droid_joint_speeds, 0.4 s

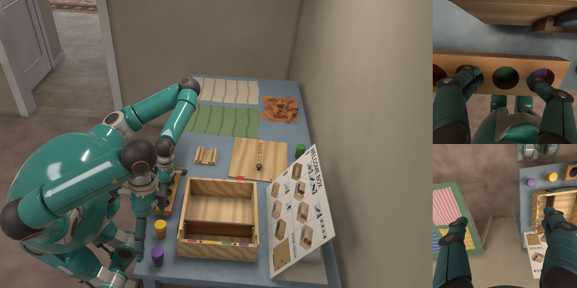R joints 24 145 33 72 140 -116 -68, 407 -336 387, 0 0 -100, 0 100 0, 126, tips 0 -75 146, 12 74 147, -12 74 147. L joints 139 63 -92 140 -76 72 16, 324 93 43, 0 -1 -100, 6 -100 1, 64, tips 0 42 145, 12 -39 146, -12 -39 146. Torso joints 328. Base. Camera 617 -838 1090, -9 77 -63, 99 14 4

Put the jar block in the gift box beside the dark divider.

[0.00, 0.00, 0.00, 0.00, 0.00, 0.00, 0.00, 0.00, 0.000, 0.000, 0.000, 0.000, 0.000, 0.000, 0.000, 0.000, 0.000, 0.22, 0.10, 0.13, -0.10, 0.36, 0.15, -0.17, 0.61, 0.000, 0.000, 0.000, 0.000, 0.000, 0.000, 0.000, 0.000, 0.000, -0.001, 0.000, 0.000, 0.000]
